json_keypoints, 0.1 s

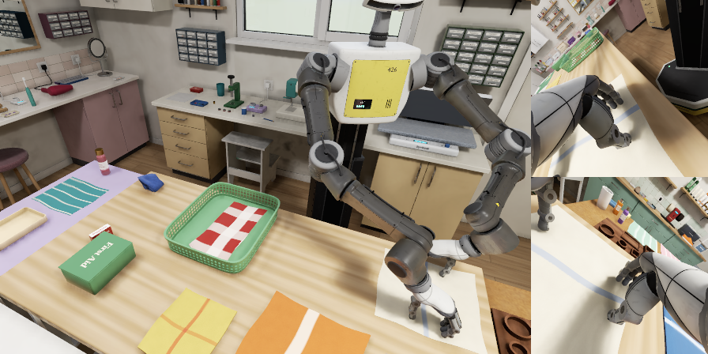R 772 -33 876, 1 2 -100, 53 85 2, 61, tips 12 12 134, 25 89 136, 7 90 135, -11 90 131. L 602 73 876, 0 -2 -100, 53 85 -2, 61, tips 12 -12 133, 25 -89 135, 7 -89 135, -11 -90 131. Base. Camera 1197 -554 1658, -83 11 -55, 12 99 2
{"right": {"points": [770.3, -34.5, 996.3, 750.8, -67.1, 875.5, 793.4, 1.9, 877.2], "thumb": [12.3, 12.3, 134.0], "index": [24.8, 89.5, 135.7], "middle": [6.5, 89.7, 135.4], "ring": [-11.3, 90.1, 131.4]}, "left": {"points": [602.8, 75.2, 995.5, 623.8, 107.3, 874.8, 580.8, 38.7, 876.3], "thumb": [12.3, -11.7, 133.4], "index": [25.0, -88.9, 135.4], "middle": [6.5, -88.9, 135.3], "ring": [-11.3, -89.9, 131.4]}, "base": [0.0, 0.0, 0.000]}

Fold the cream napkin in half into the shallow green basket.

{"right": {"points": [770.1, -34.8, 990.6, 750.5, -66.7, 869.5, 793.3, 2.3, 871.7], "thumb": [11.9, 12.2, 134.2], "index": [24.8, 89.6, 135.7], "middle": [6.5, 89.8, 135.4], "ring": [-11.3, 90.3, 131.4]}, "left": {"points": [603.5, 75.7, 991.1, 623.7, 107.6, 870.2, 580.7, 39.0, 872.0], "thumb": [12.4, -12.4, 133.6], "index": [25.0, -89.3, 135.5], "middle": [6.6, -89.5, 135.5], "ring": [-11.3, -90.1, 131.4]}, "base": [0.0, 0.1, 0.000]}
